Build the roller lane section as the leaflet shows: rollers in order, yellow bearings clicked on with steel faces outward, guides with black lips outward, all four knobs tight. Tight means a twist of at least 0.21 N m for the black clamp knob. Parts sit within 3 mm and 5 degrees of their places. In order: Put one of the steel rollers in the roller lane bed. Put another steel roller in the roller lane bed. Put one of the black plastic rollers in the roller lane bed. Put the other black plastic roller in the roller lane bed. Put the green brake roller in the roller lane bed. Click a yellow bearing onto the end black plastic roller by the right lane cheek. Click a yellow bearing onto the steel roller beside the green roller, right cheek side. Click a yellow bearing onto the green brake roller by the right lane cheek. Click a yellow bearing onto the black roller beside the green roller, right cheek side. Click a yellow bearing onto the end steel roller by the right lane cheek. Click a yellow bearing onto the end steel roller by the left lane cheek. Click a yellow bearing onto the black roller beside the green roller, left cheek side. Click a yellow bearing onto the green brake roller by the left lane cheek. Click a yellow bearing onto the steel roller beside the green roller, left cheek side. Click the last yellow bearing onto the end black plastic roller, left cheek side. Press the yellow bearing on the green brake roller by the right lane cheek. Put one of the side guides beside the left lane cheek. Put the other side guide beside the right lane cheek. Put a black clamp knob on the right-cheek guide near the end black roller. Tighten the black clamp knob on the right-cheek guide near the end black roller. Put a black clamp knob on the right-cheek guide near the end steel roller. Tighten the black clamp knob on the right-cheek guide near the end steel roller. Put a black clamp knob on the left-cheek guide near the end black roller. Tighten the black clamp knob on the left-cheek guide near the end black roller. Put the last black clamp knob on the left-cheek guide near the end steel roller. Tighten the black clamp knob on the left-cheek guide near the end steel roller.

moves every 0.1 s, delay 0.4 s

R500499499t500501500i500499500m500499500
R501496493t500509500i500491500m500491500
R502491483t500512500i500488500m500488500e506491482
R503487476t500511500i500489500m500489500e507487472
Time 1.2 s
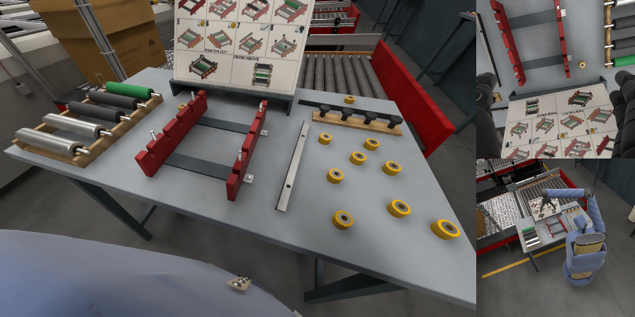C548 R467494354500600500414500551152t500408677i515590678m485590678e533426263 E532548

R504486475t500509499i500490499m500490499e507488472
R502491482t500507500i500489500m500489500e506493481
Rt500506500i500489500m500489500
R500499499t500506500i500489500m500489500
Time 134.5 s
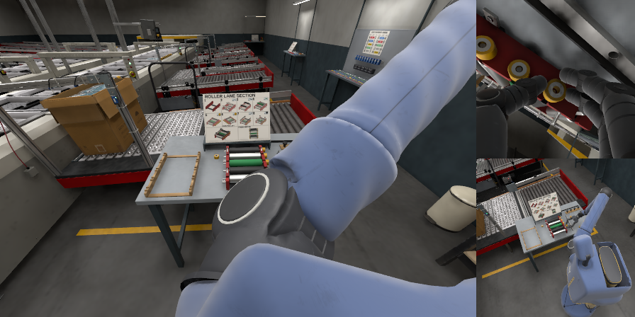C537 R544649429424564508530546416019t500477677i515514676m485524679e609496359 E426537

R493499499
R493499499
R493498499t500508498m500487496
R493498499t500510497i500498499m500485495
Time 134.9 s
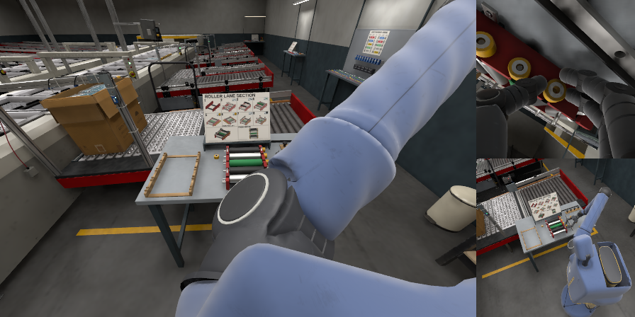C537 R543649429424564507531546417019t500477677i515514676m485524679e609496360 E426537

Rt500512496i500496498m500483494
Rt500512495i500495498m500482493
R499498500t500513495m500481493
Rt500514495i500496499m500479493
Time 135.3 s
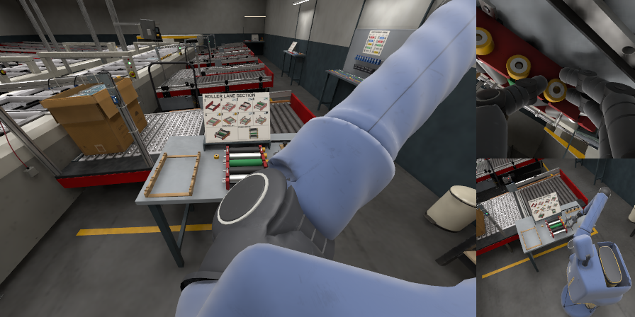C537 R540649429424564507532546417019t500478677i515514676m485524679e608496361 E426537

Rt500510497i500498500m500484495
Rt500503499i500501500m500494498
Rt500499500i500503501m500501500
Rt500497500i500505501m500502500
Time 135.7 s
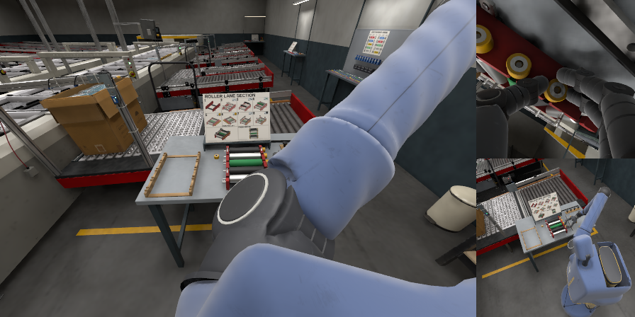C537 R540649429424564507531546417015t500479676i515510675m485525679e608496361 E426537

Rt500496500i500505501m500502500
Rt500495500i500506500m500503499
Rt500493500i500513501m500505499
Rt500493500i500513502m500504499
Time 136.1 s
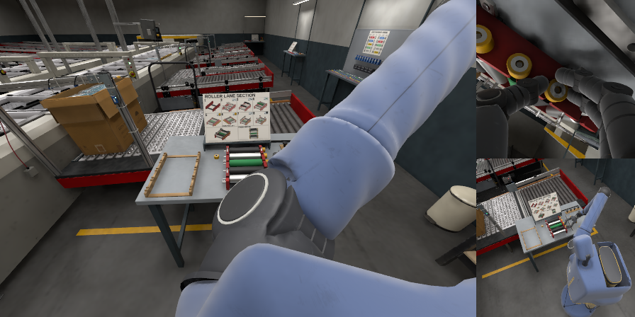C537 R540649429424564507531546417016t500479676i515509675m485526679e608496361 E426537

Rt500493500i500511502m500500499
Rt500494501i500507502m500498500
R499499499t500495501
R508499500
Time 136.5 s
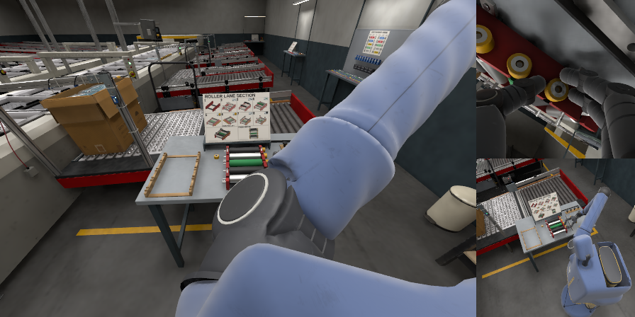C537 R540649429424564507531546417026t500474676i515516675m485530679e608496361 E426537

R517498502500502500500t500496501m500499500
R515497505500508502500t500501500
R508497507500513504500t500503500
R501496509500516505500
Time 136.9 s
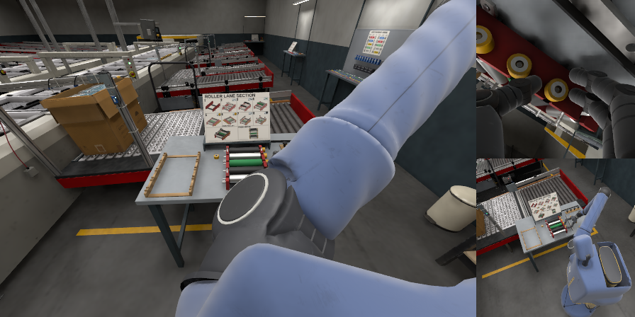C537 R540649429424564507531546417037t500469676i515528678m485530678e608496361 E426537

R498496509500516505500e514513488
R492496506500511503500e503507501
R488497503500506501500e496502508
R486498500500503501500e496503509
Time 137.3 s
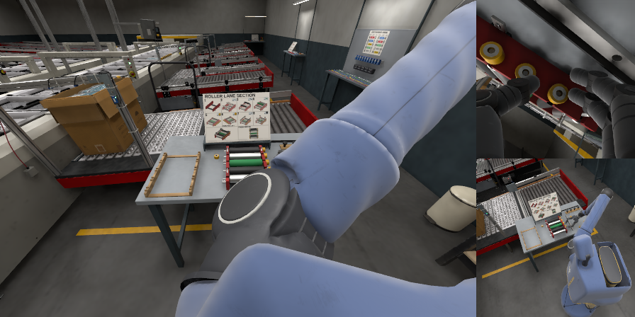C537 R546649431423563513524547415039t500467677i515528678m485529678e614498355 E426537

R484499499
R484499500
R486499500
hold
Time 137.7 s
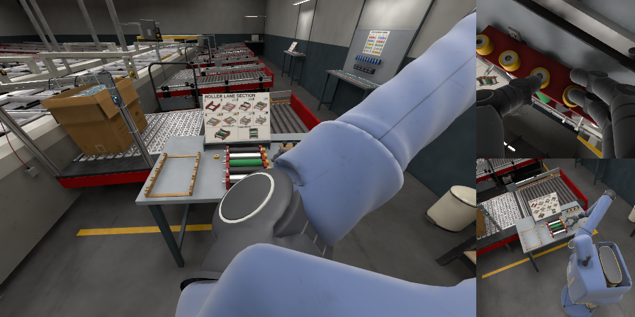C537 R544647435423558527504547412037t500469677i515528678m485529678e616500353 E426537

Rm500500502
R489499500t500497499i500504500m500503502
R498499500t500497500m500504503
R509498501502501500500m500504503
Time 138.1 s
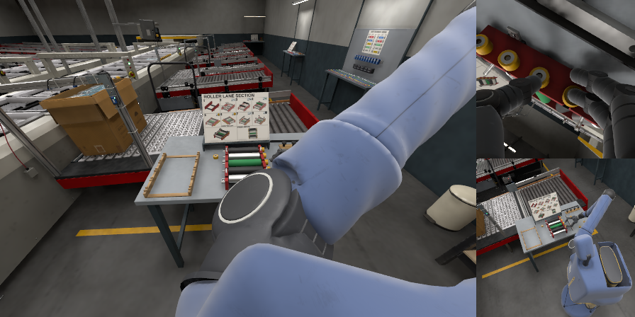C537 R542647434423558527505547412036t500469677i515528678m485529677e613499354 E426537

R519493504510497494500m500504502
R525488507519492487500
R524489512524488481500m500500499
R519493517526485478500m500499499
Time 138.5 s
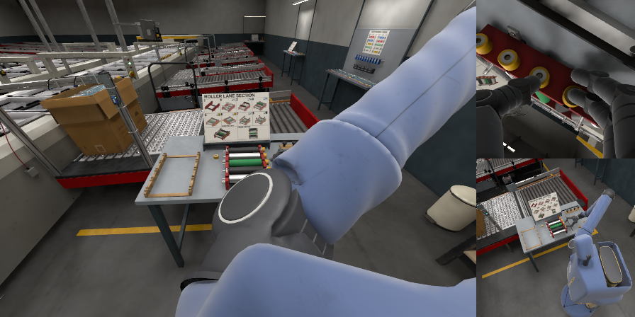C537 R543647435423558527505547412040t500468676i515531678m485530677e614499354 E426537

R515496520525483477500
R513497521524483477500
R513497520523482476500
R513497518522481475500
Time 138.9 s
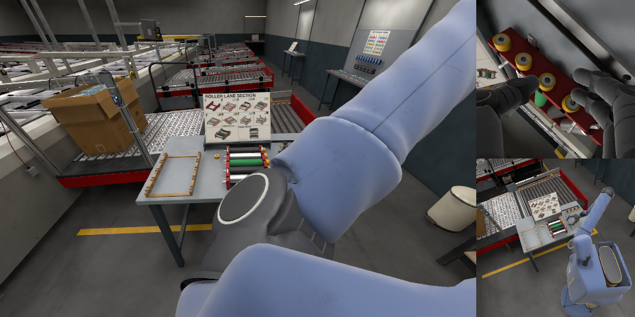C537 R553644438430563533523564427043t500467677i515532678m485533679e610491354 E426537

R513497518520481474500
R512498518519481474500
R512498519517480473500
R513499519516479473500e468495523
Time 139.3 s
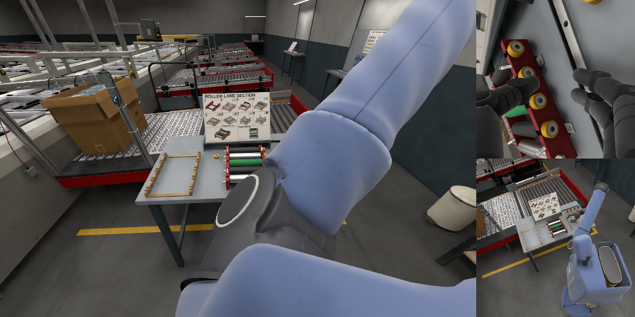C537 R560643447444572541562570464043t500467677i515532678m485532678e597482362 E426537

R513498520514479472500e468497523
R513499521513479472500
R514500522511479472500
R513502521509480473500
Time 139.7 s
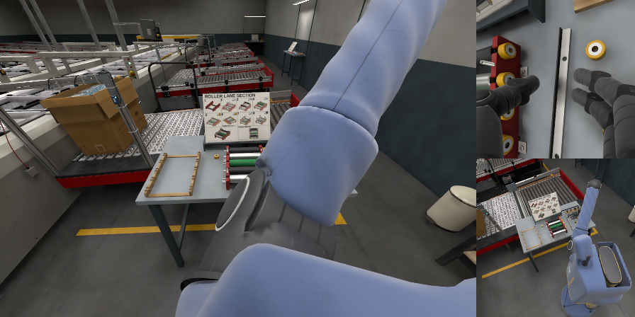C537 R566643456460578548590544504043t500467677i515532678m485532678e582476371 E426537

R507508514506486480500
R502512506504492489500
R500508502502497495500
R500502500
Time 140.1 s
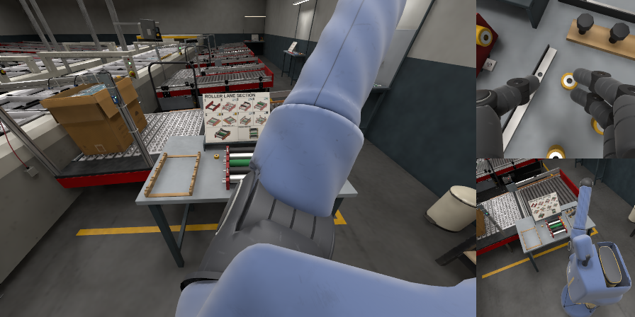C537 R572643464474581553593507535043t500467677i515532678m485532678e568473380 E426537

hold
R499498498500500500500
R500500499t500501500m500499500
R499507501i500499500
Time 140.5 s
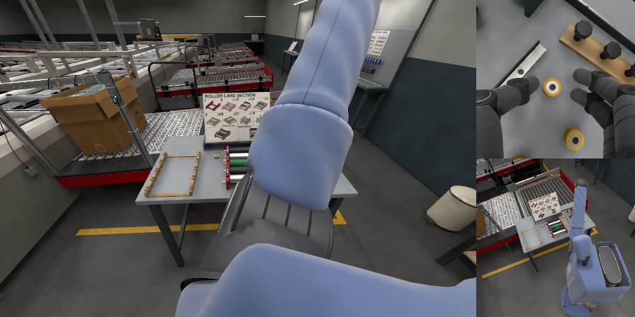C537 R575648470485582555584481551043t500467677i515532678m485532678e561476386 E426537

R498515503
R497518503
R498517502
R498509500
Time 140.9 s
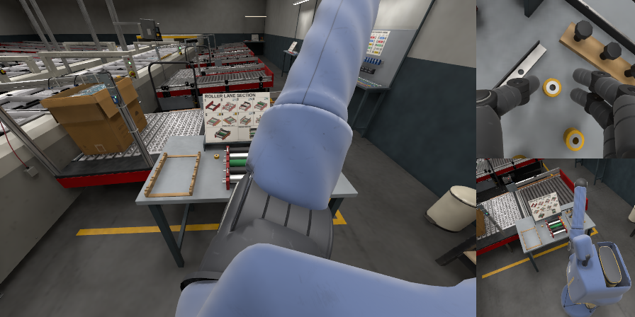C537 R575648470485582555584481551043t500467677i515532678m485532678e561476387 E426537

hold
hold
Rt500503500i500496500m500495499
Rt500504500i500495500m500494500
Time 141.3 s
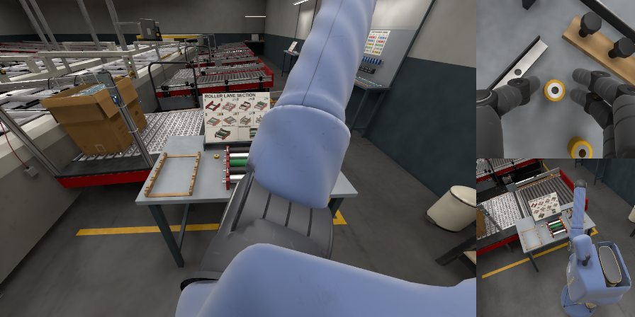C537 R574655471485582555584481551041t500467677i515532678m485531678e561482390 E426537

hold
Rt500504500i500495500m500495500
Rt500504500i500495500m500495500
Rt500500501i500499500m500499500
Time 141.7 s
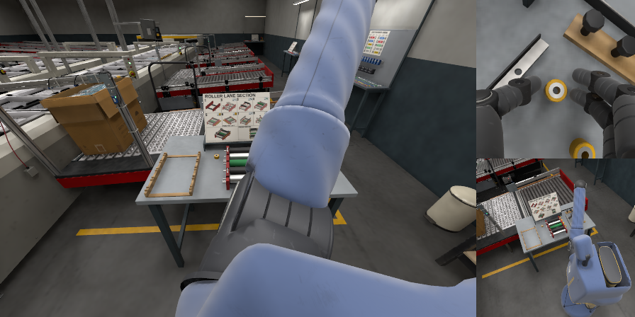C537 R574656472485582555584481551039t500469676i515531678m485531678e562483391 E426537

Rt500507498i500495498m500494498
Rt500517494i500487496m500486495
Rt500525489i500481493m500479492
Rt500517493i500488496m500483494
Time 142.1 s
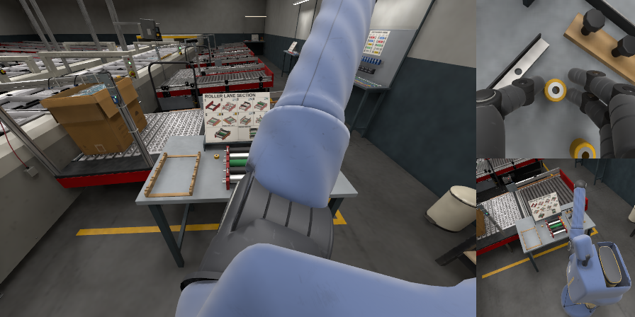C537 R574656472485582555584481551028t500474676i515525678m485524678e562483391 E426537

R500498499t500511497i500498500m500485496
Rt500502500i500507503m500488497
Rt500500501i500510504m500490498
R500497499500501501500m500488497
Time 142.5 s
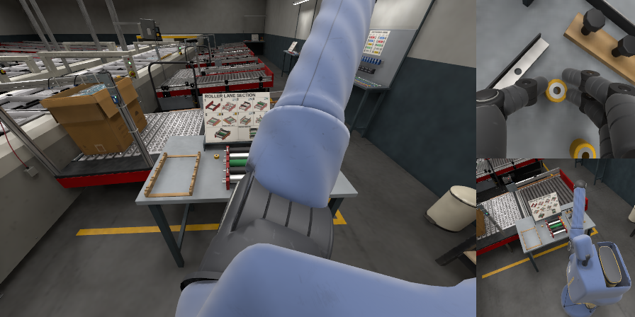C537 R574656471485582555584481551017t500480675i515514675m485525678e561483391 E426537

R500487499499503504500t500507497i500501500m500487496
R499476497497506509500t500511496i500497499m500487496e511490487
R494470485493512518500t500513495i500495498m500486495
R490473472489517526500
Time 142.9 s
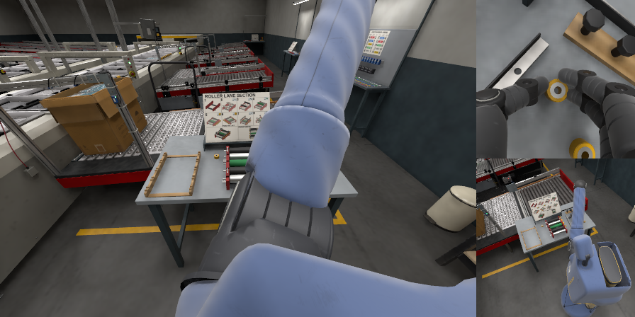C537 R574656471485582555584481551018t500479676i515514675m485525678e561483391 E426537

R487482464486519529500
R485492462484518529500t500514495i500497499m500482494
R484499461482518528500t500516493i500495498m500480493
R484500461480518528500t500519492i500493498m500477492
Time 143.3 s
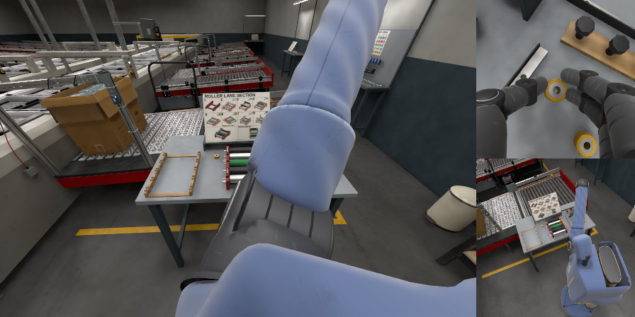C537 R573648469479582553590496543018t500478676i515515675m485524678e566477384 E426537

R484500461478518527500t500521490i500493497m500475490
R484499462476517525500t500523489i500493497m500472489e538519479
R484500461474517524500t500522490
R483500461473516523500t500522491i500496499m500469488
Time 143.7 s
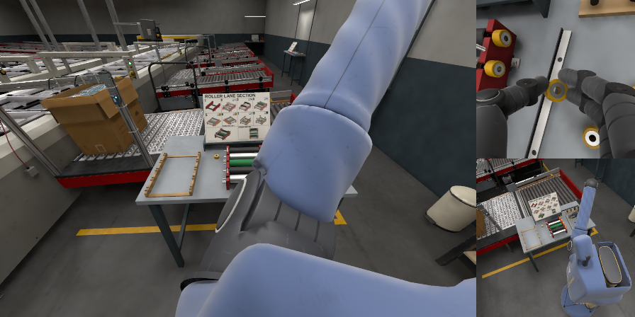C537 R567644454458580543591541513016t500480675i515511674m485525678e580475373 E426537

R483501460472515522500t500521491
R482502461470514520500
R482507460469512519500t500517493i500502501m500472490
R481512462471510517500t500515494i500504502m500474491
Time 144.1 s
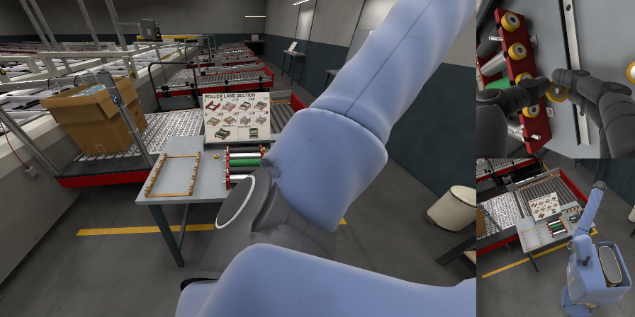C537 R560644437439573531567568471010t500482674i515503671m485526679e596480362 E426537

R480514475478507512500t500513495i500505502m500476491
R479512488486504507500t500511496i500505503m500477492
R486507496493501503500t500511496i500504502m500478492
Rt500506498i500506503m500479493
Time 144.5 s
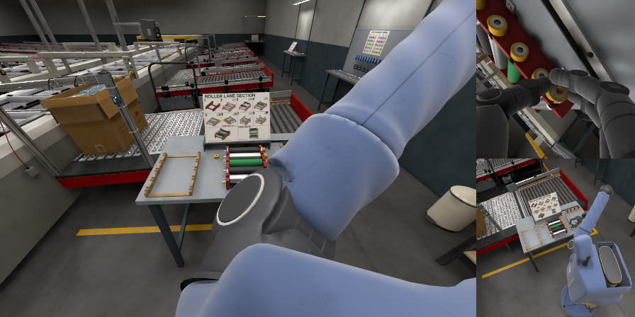C537 R553645420424562517536563431009t500483674i515501670m485527679e609489354 E426537

R498499499t500501500i500509503m500484495
hold
Rm500487496
R498497501500497499500t500507497
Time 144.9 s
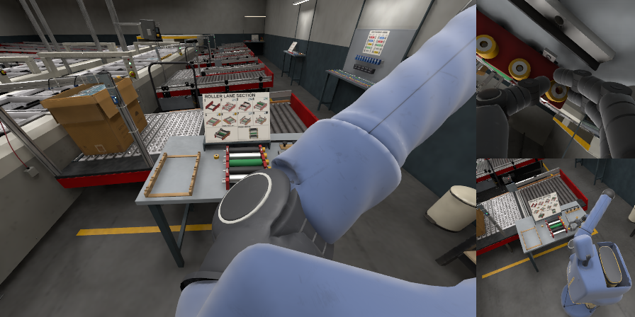C537 R546650413417555509523549416013t500481675i515507673m485526679e614498354 E426537

R497496503500495498500t500509497i500499500m500488496
R497497503500496498500t500510497
R497498501t500510497m500487496
R496498499
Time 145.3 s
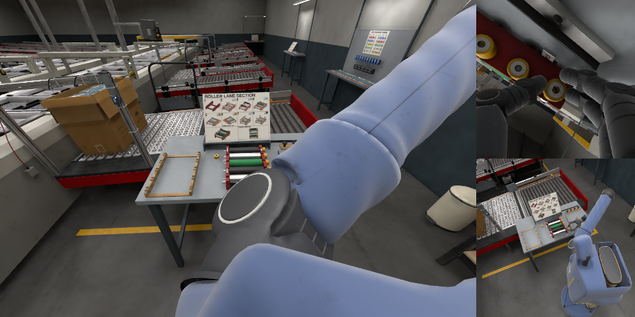C537 R546650413417555509523549416020t500477677i515515676m485523678e614498354 E426537

R494498499
R493499499t500508497
R493499499
R493499499i500501500m500487496
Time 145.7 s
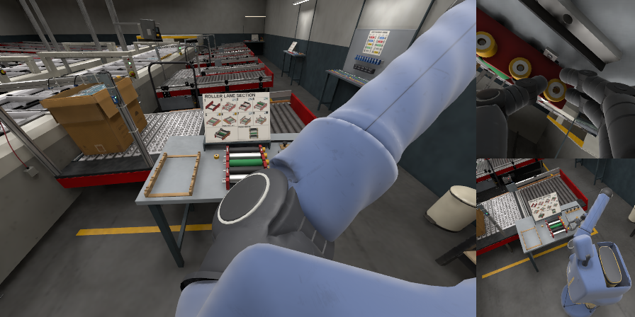C537 R545649414418557505529548417018t500478677i515514676m485523679e611496357 E426537

R492498499i500500499
R499498499t500510497i500498499m500484495
R503499500t500511496i500497499m500483494
Ri500497499m500482494
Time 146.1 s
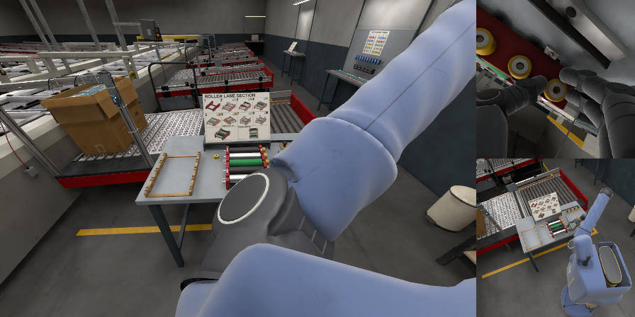C537 R543649414418557505529548417018t500478677i515514676m485524679e610496358 E426537

Rt500511496
hold
hold
R504498500t500513495i500498499m500481493
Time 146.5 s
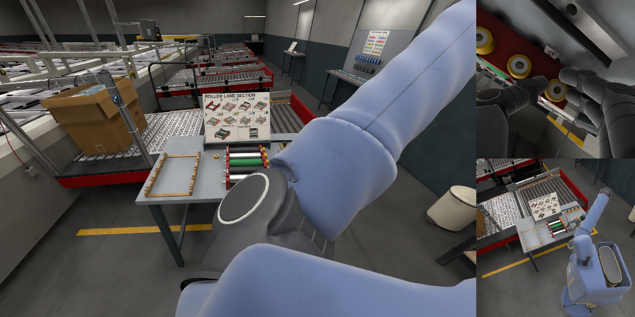C537 R542649414418557505529548417018t500479676i515514675m485524679e610496358 E426537

R509498500501501500500t500514494i500497499m500479492
R507498500t500513495i500498500m500480493
Rt500507498i500504502m500485495
Rt500505498
Rm500486495
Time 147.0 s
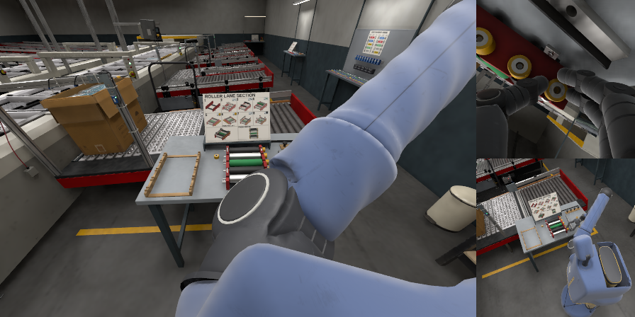C537 R543649414418557505529548417016t500479676i515511674m485524679e611496358 E426537

R499499499t500506498i500503501m500486496
R499500498499501501500t500508497i500501500
R498500497499502502500t500510497i500499500m500486496
hold
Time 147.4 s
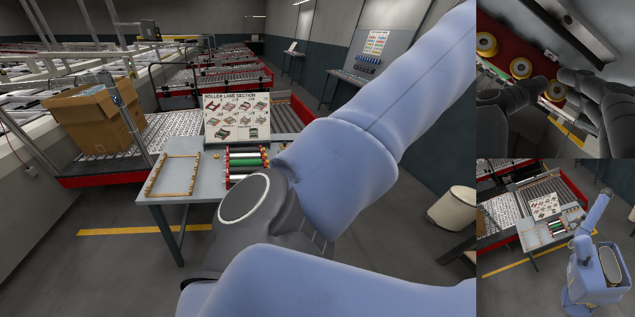C537 R545649414418557506528549417017t500478676i515512675m485524679e611496357 E426537

R497499499
R495499499
R494499499
R494499499t500508497i500501500
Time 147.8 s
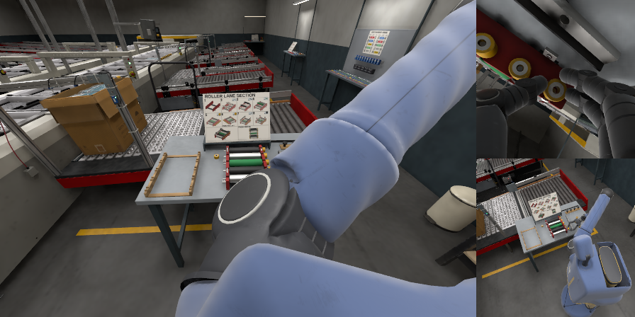C537 R545650414417555506526548416019t500477676i515514676m485523679e613498356 E426537

R493498499
R493498499t500507498i500502500m500487496
R493499499
R493499499
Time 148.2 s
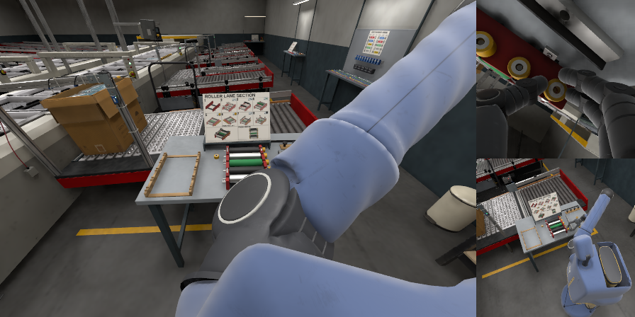C537 R544650413417555507525548416018t500478676i515513676m485524679e613498356 E426537

hold
R498498500t500509497i500499500m500485495
hold
hold
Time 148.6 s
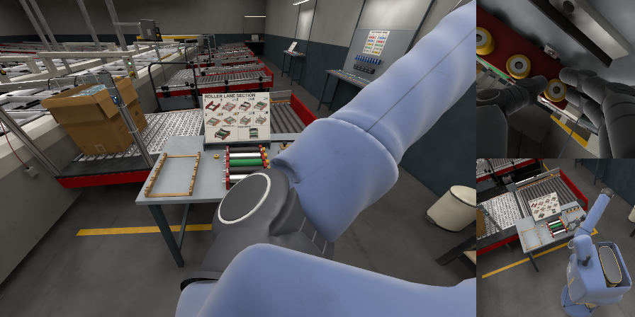C537 R542650413417555507525548416018t500478677i515514676m485524679e612498357 E426537

Rt500507497m500488496
Rt500502499m500496499
Rt500499500i500501500m500501500
Rt500497500i500503500m500502500
Rt500496500i500505500m500502500
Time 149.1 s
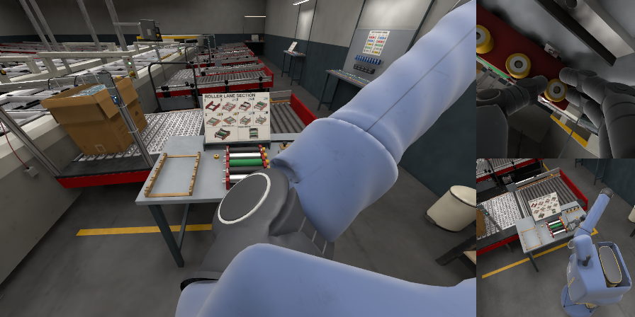C537 R541650413417555507526548416018t500478677i515514676m485524679e612498357 E426537

Rt500495500i500506500m500503499
Rt500494500i500510501m500505499
Rt500495500i500510502m500504499
Ri500508502m500501500
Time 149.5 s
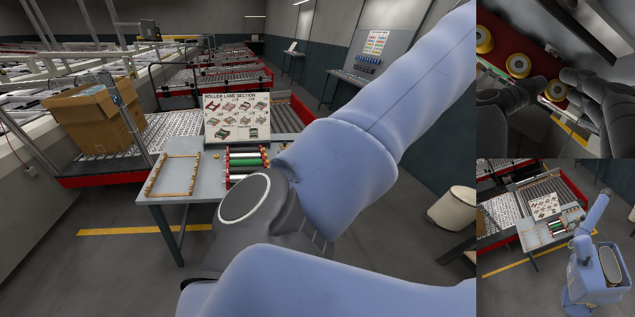C537 R541650413417555507526548416021t500477676i515515676m485526679e612498357 E426537

R498499499t500497500
R500499499m500498500
R511499500i500502501
R521499499499499500500i500501500
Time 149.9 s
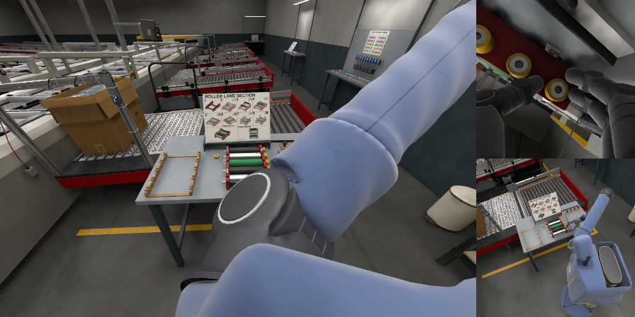C537 R541650413417555507525548416033t500471676i515524677m485531678e612498357 E426537

R518499495496493498500t500500501i500501500
R509500491492487497500
R501502489490484496500t500501500
R498501489491484496500
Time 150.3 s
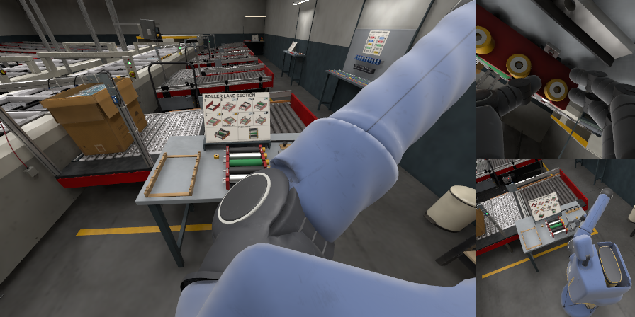C537 R543650413417555507525548416037t500469676i515528678m485530678e612498356 E426537

R494500491493487496500
R490499493496492498500
R487499496498496499500
R485499497
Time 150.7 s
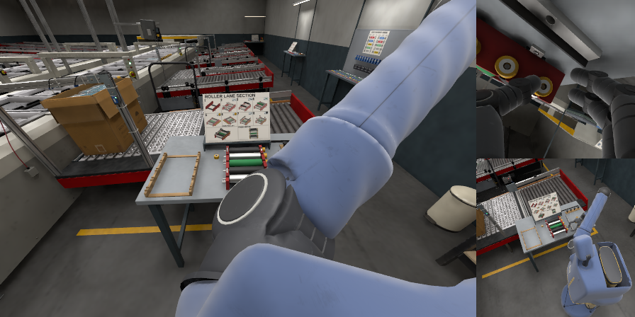C537 R548650411419557492537541417038t500469677i515529678m485529678e606496364 E426537

R486499497t500496502
R488500497t500493503
Rt500492503
Rt500490504
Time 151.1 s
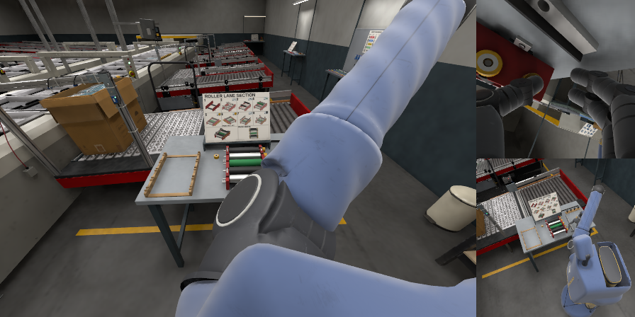C537 R546651407424560475552532421033t500473675i515529678m485529678e597494371 E426537

R491500496t500485504i500503500m500503500
R501500497t500483504
R513499498498499499500t500482504
R525492503489504494500t500483503
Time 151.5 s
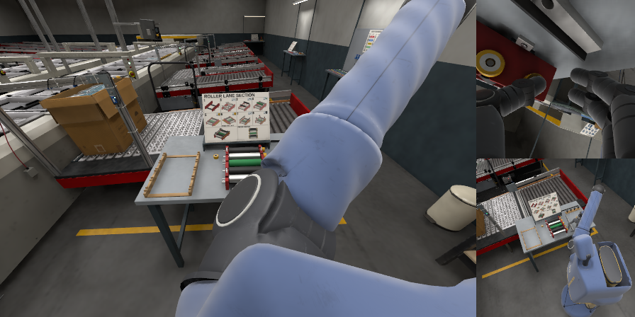C537 R544651407424560475551532420031t500476674i515529678m485529678e597493371 E426537

R534487507479511488500
R536488510473515484500t500504499
R535491513471517481500t500509498
R531494514471518480500t500509498
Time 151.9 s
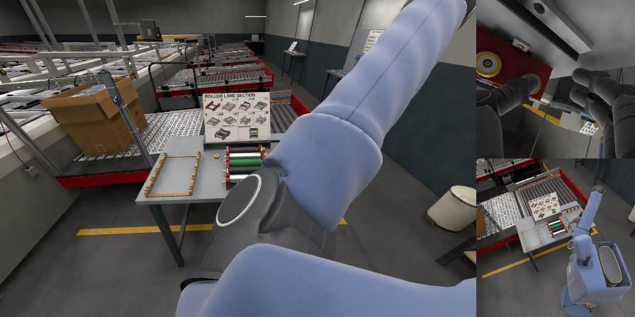C537 R549650407424560474551528418047t500462678i515531678m485532678e598494371 E426537

R530496514471519479500t500505499
R529496513472519478500
R528496513474520477500
R527497512475520476500
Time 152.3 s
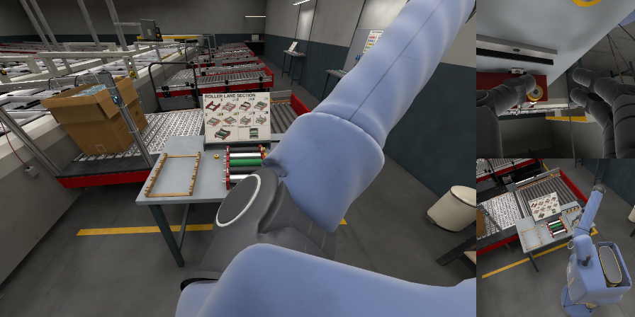C537 R565646412432565466531483407046t500463677i515532678m485532678e598491369 E426537

R528497512476520475500
R528497513477520474500
R527497513478521474500
R528497513479521473500
